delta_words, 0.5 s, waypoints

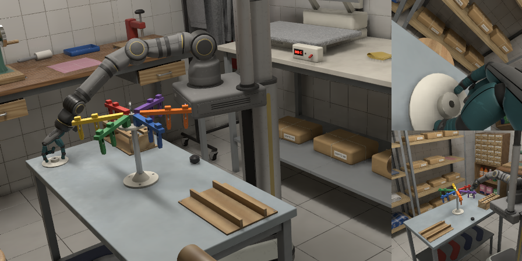R -602 758 1854, 0 100 1, -95 1 -30, 30, tips 13 10 104, 13 69 105, 5 36 62. Base. Camera 775, -3 35 94, 100 9 0

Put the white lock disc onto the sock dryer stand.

R right 0 close 13t500509500i500492500m500500499 B500500500
